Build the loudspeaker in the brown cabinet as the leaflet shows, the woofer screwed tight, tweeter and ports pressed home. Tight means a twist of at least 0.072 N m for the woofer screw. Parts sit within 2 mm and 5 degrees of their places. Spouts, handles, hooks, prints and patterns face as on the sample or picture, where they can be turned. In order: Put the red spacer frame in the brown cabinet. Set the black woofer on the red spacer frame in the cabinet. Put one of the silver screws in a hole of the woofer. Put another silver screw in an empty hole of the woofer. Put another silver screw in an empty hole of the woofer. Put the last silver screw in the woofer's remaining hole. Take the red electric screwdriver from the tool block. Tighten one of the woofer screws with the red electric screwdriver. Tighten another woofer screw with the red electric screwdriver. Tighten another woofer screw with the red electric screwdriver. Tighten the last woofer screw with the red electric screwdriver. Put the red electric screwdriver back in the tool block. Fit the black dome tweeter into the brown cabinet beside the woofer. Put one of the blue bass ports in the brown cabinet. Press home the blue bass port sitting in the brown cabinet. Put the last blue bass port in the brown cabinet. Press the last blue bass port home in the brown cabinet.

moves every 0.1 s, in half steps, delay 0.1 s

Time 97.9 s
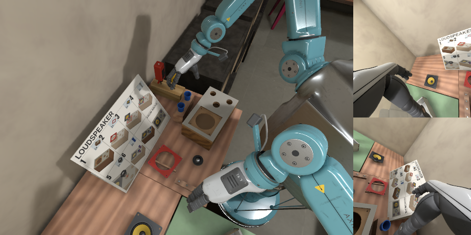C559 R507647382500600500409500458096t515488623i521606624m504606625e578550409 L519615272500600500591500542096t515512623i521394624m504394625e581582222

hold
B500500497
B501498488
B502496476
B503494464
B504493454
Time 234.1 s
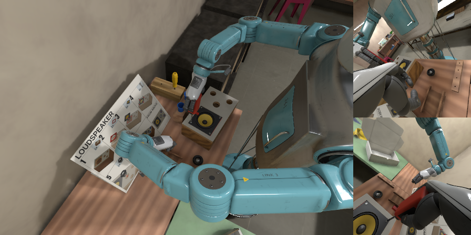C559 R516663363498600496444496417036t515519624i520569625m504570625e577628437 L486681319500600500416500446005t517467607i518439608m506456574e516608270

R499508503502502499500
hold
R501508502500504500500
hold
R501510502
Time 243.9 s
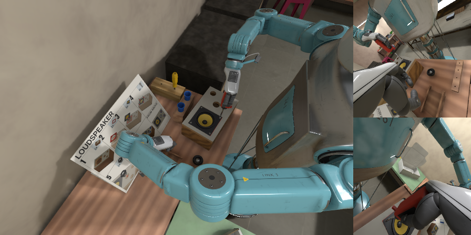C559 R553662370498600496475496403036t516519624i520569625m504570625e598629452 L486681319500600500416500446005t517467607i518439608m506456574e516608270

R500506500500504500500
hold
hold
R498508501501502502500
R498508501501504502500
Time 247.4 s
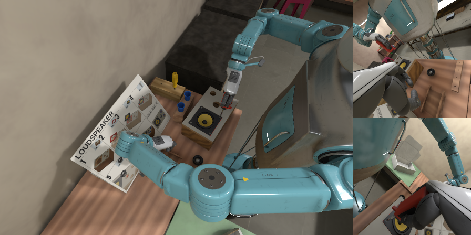C559 R553663370497600497460496408036t515519624i520569625m503570625e600629453 L486681319500600500416500446005t517467607i518439608m506456574e516608270

hold
hold
R500508500501502502500
R500508500501504502500
R499506503
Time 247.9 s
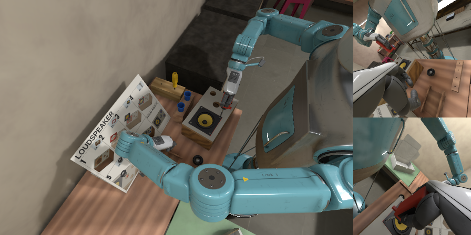C559 R553663369497600497458496409036t515519624i520569625m503570625e600629453 L486681319500600500416500446005t517467607i518439608m506456574e516608270

R499506503500502500500
R499506503500502500500
hold
R500506500500504500500
hold
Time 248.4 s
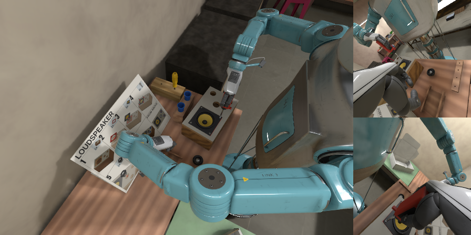C559 R553663370498600497456496410036t515519624i520569625m503570625e600629453 L486681319500600500416500446005t517467607i518439608m506456574e516608270

R498508501
R498508501501502502500
hold
R501506502500504500500
hold
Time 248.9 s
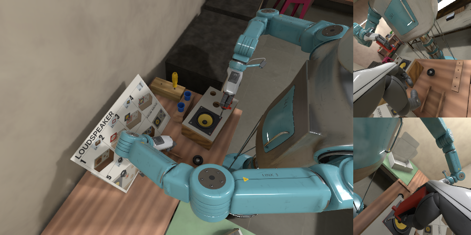C559 R552663369497600497454496411036t515519624i520569625m503570625e600630453 L486681319500600500416500446005t517467607i518439608m506456574e516608270

hold
hold
hold
hold
R498506501501502502500
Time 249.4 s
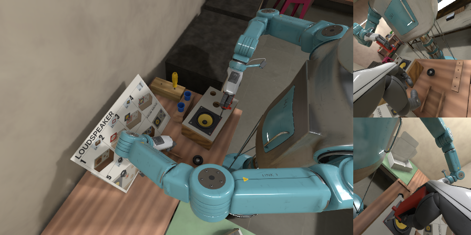C559 R553664370498600496453496412036t514519624i520569625m503570625e601630453 L486681319500600500416500446005t517467607i518439608m506456574e516608270

R498506501501504502500
hold
hold
R498508501501504502500
R500498500500500500500
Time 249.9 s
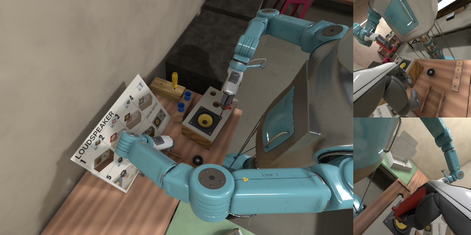C559 R553664369497600496452496412036t513519624i521569625m504570625e601630453 L486681319500600500416500446005t517467607i518439608m506456574e516608270

hold
Rt507536488i499475491m500483493
hold
Rt510536488
hold
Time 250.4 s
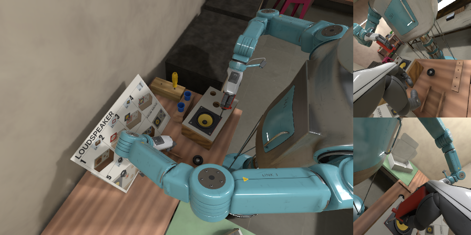C559 R553664369499600495454495412036t510520624i521569625m504572625e601630453 L486681319500600500416500446005t517467607i518439608m506456574e516608270

R496498502502494504500
R496498502501480502500
R498496501501468502500
R499494498501462502500
R499494498500462500500
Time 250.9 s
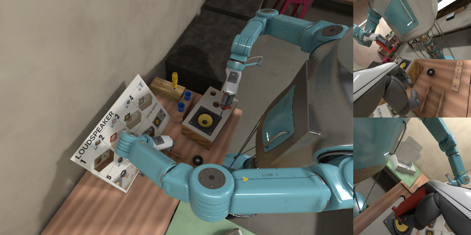C559 R553664370499600496465496406036t514519624i520569625m503570625e599630453 L486681319500600500416500446005t517467607i518439608m506456574e516608270

R499494498502464499500
R499494498502468499500
R499494498500470500500
R500492500500474500500
R502488499500480500500
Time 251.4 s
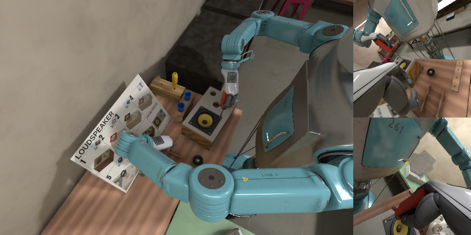C559 R552662369500600496496496400036t514519624i520569625m503570625e594629450 L486681319500600500416500446005t517467607i518439608m506456574e516608270

R500484500502488499500
R500480500
R495478504500504500500
R488478512500510500500
R477480521500518500500
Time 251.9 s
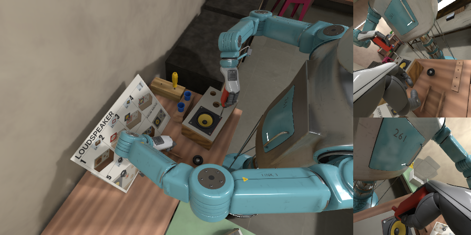C559 R552659369500600497505497400036t514519624i520569625m503570625e591628449 L486681319500600500416500446005t517467607i518439608m506456574e516608270

R467484528500526500500
R458488534499532503500
R453490541499536503500
R450490544498538501500
R447492543500538500500e511484510
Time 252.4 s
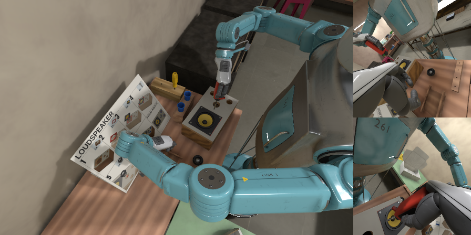C559 R543655377499600496481496402036t514519624i520569625m503570625e594625452 L486681319500600500416500446005t517467607i518439608m506456574e516608270

R445494540501538502500
R445496540501538502500
R445498540501538502500t506537487m501485494
R445498540501540502500
R445498538501540502500
